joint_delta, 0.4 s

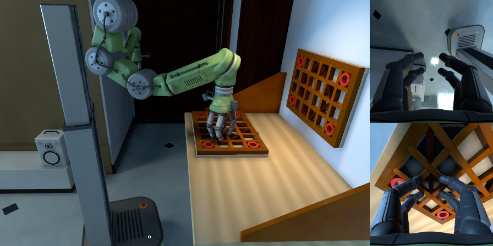R joints 33 -24 74 64 118 150 55, 400 -408 44, 1 -2 -100, 86 51 0, 34, tips 19 -25 147, 18 24 147, -18 24 147, -18 -25 147. L joints 67 -43 81 78 71 -160 83, 205 480 57, 1 0 -100, -18 -98 0, 30, tips 18 23 147, 18 -23 147, -18 -23 147, -18 23 147. Torso joints 843. Base. Camera 47 -1100 445, 27 86 -43, 96 -29 1

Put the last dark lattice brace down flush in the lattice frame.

R522500527480484519480512t500493500i500507500m500508500r500492500 L500500500501500500500499t500500500i500500500m500500500r500500500 B500500500
